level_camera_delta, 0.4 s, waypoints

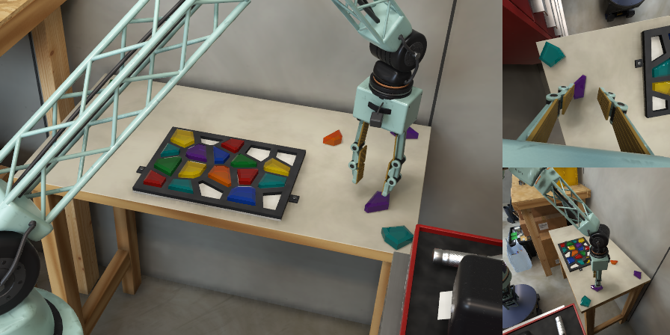R 303 1012 1316, -2 100 0, -83 -2 56, 63. Camera 1935, 1 60 80, 100 -2 0

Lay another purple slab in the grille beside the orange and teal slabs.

R523515488500499498500
